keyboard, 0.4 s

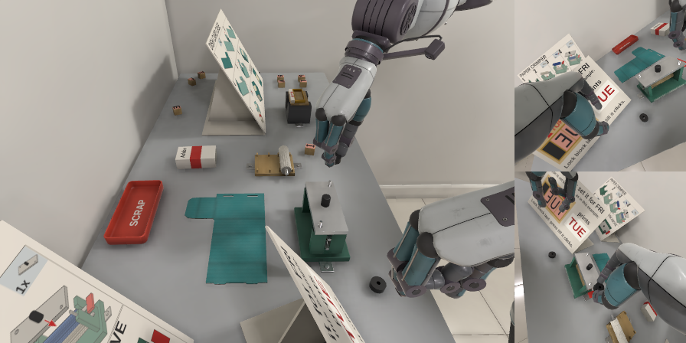R 147 334 469, 1 100 0, -72 0 -69, 8, tips 22 37 153, 24 76 155, 9 55 79. L 199 321 188, 0 100 0, 100 0 0, 19, tips 21 -31 153, 23 -86 155, 9 -55 93. Camera 482, 0 63 78, 100 1 0

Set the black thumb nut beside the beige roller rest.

R> d15 f15 w46 e16 x8
